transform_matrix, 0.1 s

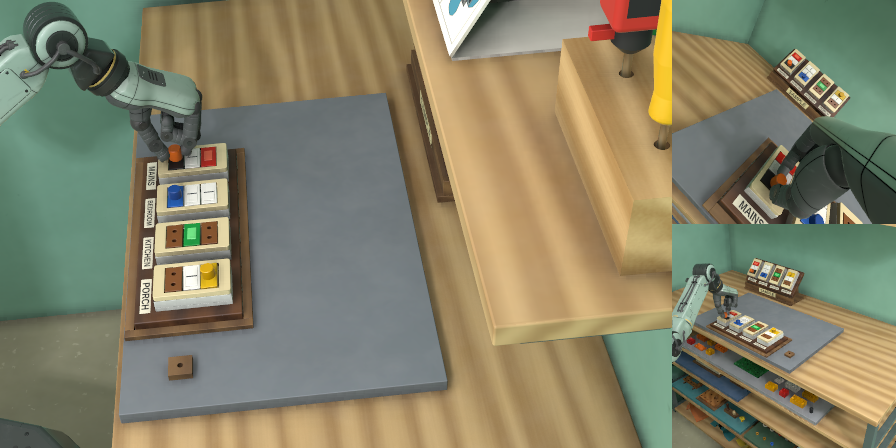R 511 100 85, 0 0 -100, 100 0 0, 5, tips 20 39 148, 21 71 150, 8 54 76, -14 51 68. Camera 460 -1171 1071, 16 72 -68, 96 -26 -5
matrix: 0.002 1.000 -0.001 0.511 1.000 -0.002 -0.001 0.100 -0.001 -0.001 -1.000 0.085; gripper: 0.005; thumb: 0.020 0.039 0.148; index: 0.021 0.071 0.150; middle: 0.008 0.054 0.076; ring: -0.014 0.051 0.068

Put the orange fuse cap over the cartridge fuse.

matrix: 0.002 1.000 -0.002 0.512 1.000 -0.002 -0.002 0.100 -0.002 -0.002 -1.000 0.085; thumb: 0.020 0.036 0.148; index: 0.022 0.074 0.150; middle: 0.008 0.054 0.078; ring: -0.014 0.050 0.070
